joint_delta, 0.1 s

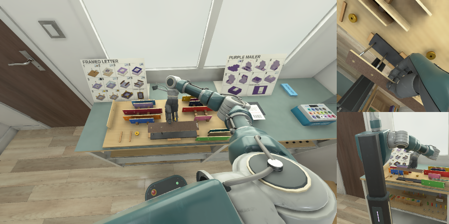R joints 51 37 -62 76 97 -109 49, 406 -125 911, -95 28 -17, 20 8 -98, 0, tips 15 40 124, 20 54 125, 4 53 125, -12 52 122, -27 51 109. Torso joints 756. Base. Head -18 56. Camera 121 -26 1465, 53 -17 -83, -31 -95 0

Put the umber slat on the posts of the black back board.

R507505476503491526510500t500515494i500491496m500497499r500498499l500500500 T499 B500500500
